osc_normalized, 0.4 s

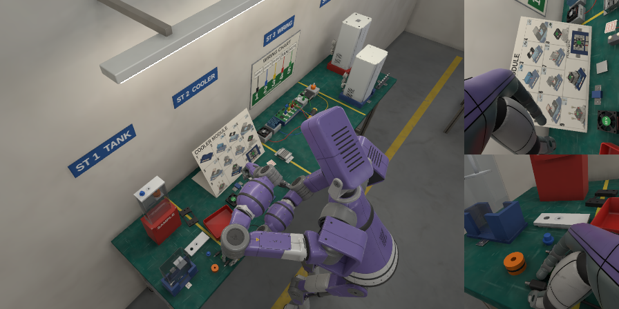R 411 245 15, 7 71 -70, 100 -9 0, 9, tips 15 30 124, 16 64 125, 7 45 63, -10 43 56. L 452 -19 296, 41 23 -88, -50 87 0, 9, tips 16 -29 125, 15 -64 126, 7 -44 74, -10 -41 66. Base. Camera 148 712 1454, 28 -56 -78, -90 -45 -1

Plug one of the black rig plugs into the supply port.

[0.000, -0.024, 0.005, 0.000, 0.000, 0.000, 0.76, 0.000, 0.000, 0.000, 0.001, 0.007, 0.002, 0.000, 0.000, 0.000, 0.000, 0.000, 0.000, 0.000, 0.000, 0.000, 0.000, 0.000, 0.000, 0.81, 0.000, 0.000, 0.000, 0.000, 0.000, 0.000, 0.000, 0.000, 0.000, 0.000, 0.000, 0.000, 0.000, 0.000, 0.000]
